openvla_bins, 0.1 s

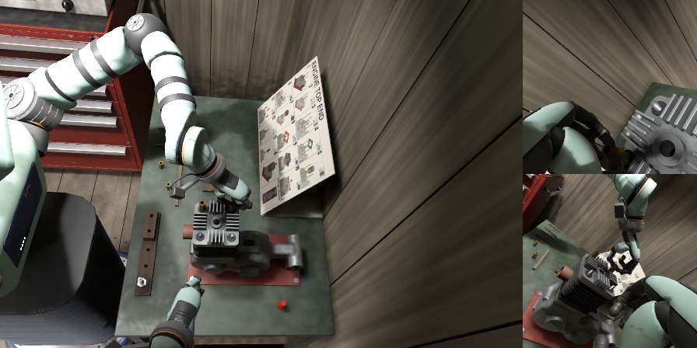R -131 239 679, -6 33 94, 37 -87 33, 14, tips 14 20 91, 14 58 92, 6 36 62. L -63 72 831, -9 52 85, -97 -23 4, 3, tips 15 -28 90, 16 -49 92, 6 -37 56. Base. Camera 1797, 13 -51 -85

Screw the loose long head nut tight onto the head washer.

128 128 128 128 128 128 44 128 128 128 128 128 128 128 128 128 129 128 128 122 151 167 0 128 128 128 128 128 128 128 128 127 128 128 128
